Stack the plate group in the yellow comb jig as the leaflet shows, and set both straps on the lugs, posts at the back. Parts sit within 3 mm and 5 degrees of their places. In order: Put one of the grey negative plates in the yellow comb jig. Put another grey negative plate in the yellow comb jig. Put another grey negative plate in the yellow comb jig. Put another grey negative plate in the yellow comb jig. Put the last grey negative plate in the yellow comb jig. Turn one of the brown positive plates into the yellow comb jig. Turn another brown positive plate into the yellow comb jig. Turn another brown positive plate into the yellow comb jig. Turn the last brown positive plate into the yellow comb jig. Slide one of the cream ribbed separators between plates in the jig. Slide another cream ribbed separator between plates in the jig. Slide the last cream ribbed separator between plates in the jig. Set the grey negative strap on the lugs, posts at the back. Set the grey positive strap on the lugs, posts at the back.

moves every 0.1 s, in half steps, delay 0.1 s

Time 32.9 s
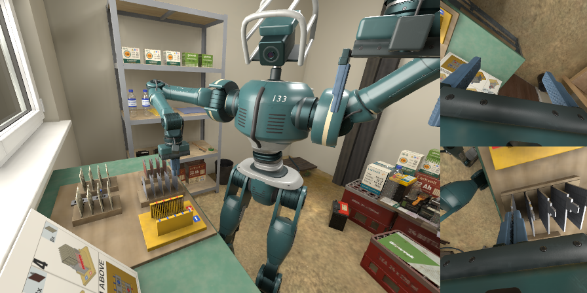C521 R462602428503600503414504449003e428528492 L563518326499600500581500441110e629480359

R508424483
R523436448501500502500
R537454411e487440381
R549470389499500503500e496440353
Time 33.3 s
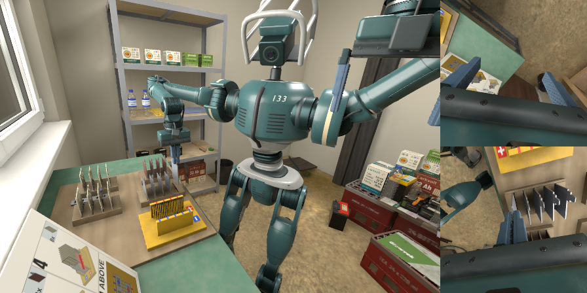C521 R465587420502600503414504449003e427519480 L563517327499600500581500441110e628480359

R553482383e510456354
R553492387496500502500e521472364
R547498398e527484383
R534506424
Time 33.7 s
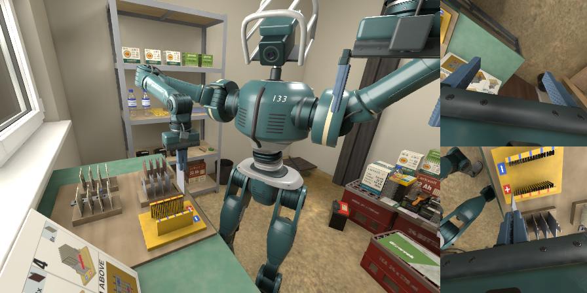C521 R475584396500600502414501449003e431512451 L563518326499600500581500441110e628480359

R522512451498500501500
R509510476
hold
hold
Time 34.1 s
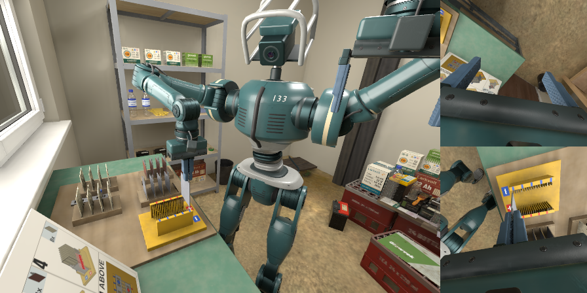C521 R479586387500600501414501449003e433513443 L563518326499600500581500441110e629480359

hold
hold
R497504499
R496508500
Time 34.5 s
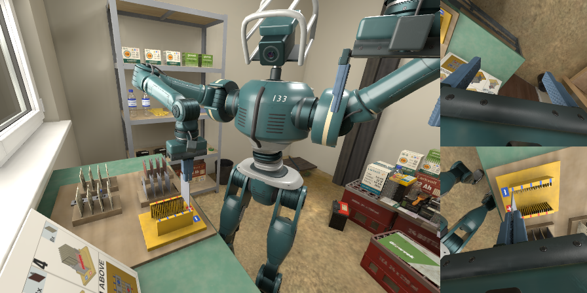C521 R479586387500600501414500449003e433513443 L563518326499600500581500441110e629480359

R496516500
R498522501
R500532500
R502540499
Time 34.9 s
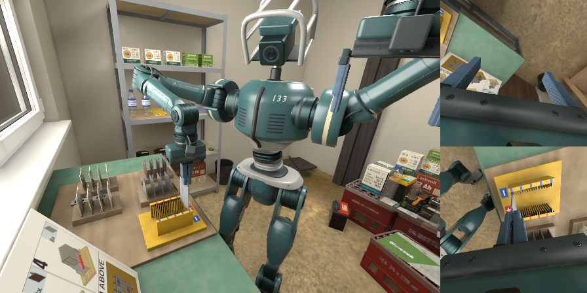C521 R479591387500600501414500449003e433515443 L563518326499600500581500441110e629480359

R500546500
R500544500
R500538500
R500526500
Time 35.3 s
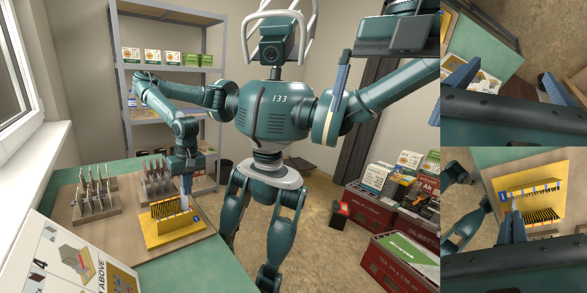C521 R479600387500600501414500449003e432520440 L563518326499600500581500441110e629480359

R500512500
R500504500
hold
hold
R501502502500500500513
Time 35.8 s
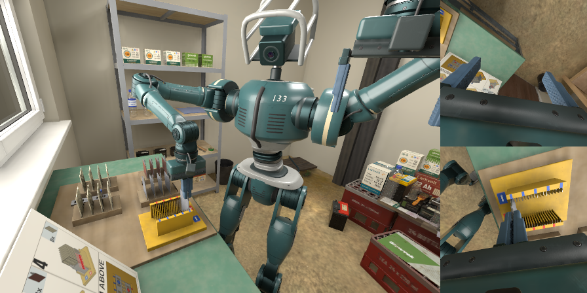C521 R479602387500600501414500449003e432521440 L563518326499600500581500441110e629480359

hold
hold
hold
R500484500
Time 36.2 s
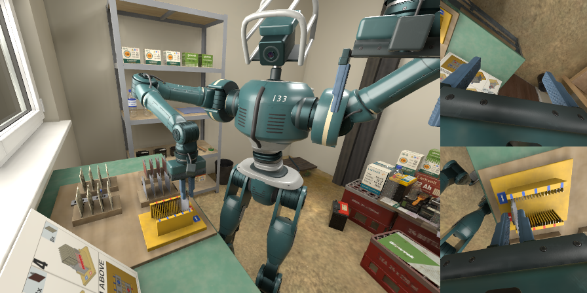C521 R479602388500600501414500449016e432521440 L563518326499600500581500441110e629480359

R499458498e501474508
R494438507e499464522
R484430523e494462542
R466442552
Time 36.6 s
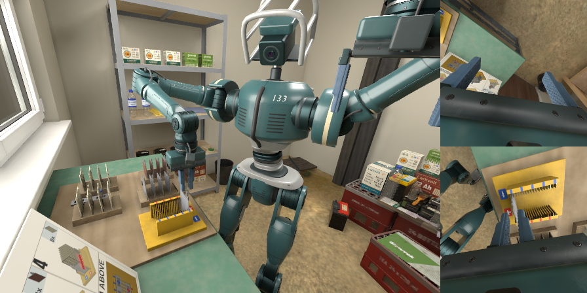C521 R477591389500600501414500449016e432515445 L563518326499600500581501441110e629480358

R445460583501500497500
R431482605503500497500
R425496612
R431512607504500498500
